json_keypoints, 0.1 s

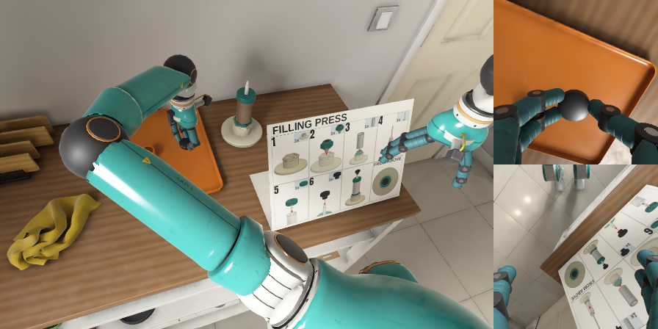R 369 42 298, 0 0 -100, 0 100 0, 126, tips 0 -75 146, 12 74 147, -12 74 147. L 333 588 104, 0 0 -100, -47 -88 0, 25, tips 0 21 145, 12 -20 146, -12 -22 146. Base. Camera -133 254 772, 57 18 -80, 42 -90 9
{"right": {"points": [368.9, 42.1, 418.1, 368.7, -30.7, 298.0, 368.8, 115.4, 298.3], "thumb": [0.0, -74.9, 145.6], "index": [11.5, 73.6, 146.7], "middle": [-11.5, 73.6, 146.7]}, "left": {"points": [332.8, 587.7, 224.3, 322.0, 568.3, 104.3, 343.2, 608.1, 104.4], "thumb": [0.0, 21.1, 144.5], "index": [11.5, -20.0, 145.8], "middle": [-11.5, -22.2, 146.4]}, "base": [0.0, 0.0, 0.000]}

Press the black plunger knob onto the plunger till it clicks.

{"right": {"points": [368.9, 42.0, 418.3, 368.7, -30.8, 298.1, 368.8, 115.3, 298.5]}, "left": {"points": [366.4, 573.6, 263.3, 358.8, 560.7, 143.3, 373.1, 587.5, 143.4], "thumb": [0.0, 2.2, 137.7], "index": [11.5, -6.2, 140.9], "middle": [-11.5, -4.4, 140.6]}}
